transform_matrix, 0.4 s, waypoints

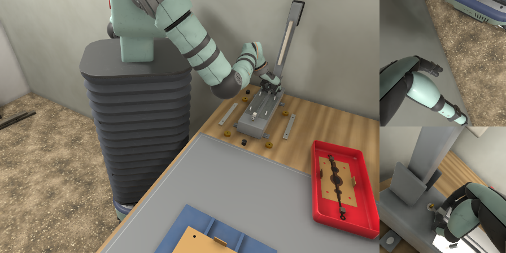R 498 -87 813, 9 12 -99, 82 -58 1, 0, tips 15 29 91, 15 48 93, 5 33 53. L -102 383 500, -68 30 -67, -70 0 71, 81, tips 13 10 103, 18 -89 104, 3 -89 105. Base. Camera -2 -906 1366, 15 75 -64, 98 -17 3
right matrix: 0.571 0.815 0.094 0.498 0.807 -0.579 0.120 -0.087 0.152 0.007 -0.988 0.813; gripper: 0.000; thumb: 0.015 0.029 0.091; index: 0.015 0.048 0.093; middle: 0.005 0.033 0.053
left matrix: -0.211 -0.700 -0.682 -0.102 -0.954 -0.004 0.300 0.383 -0.213 0.714 -0.667 0.500; gripper: 0.081; thumb: 0.013 0.010 0.103; index: 0.018 -0.089 0.104; middle: 0.003 -0.089 0.105
base: 0.000 0.000 0.000

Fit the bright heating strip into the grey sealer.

right matrix: 0.568 0.818 0.095 0.498 0.808 -0.576 0.128 -0.088 0.159 0.004 -0.987 0.824; thumb: 0.020 0.057 0.066; index: 0.024 0.020 0.064
left matrix: -0.211 -0.700 -0.682 -0.102 -0.954 -0.005 0.301 0.383 -0.214 0.714 -0.667 0.500
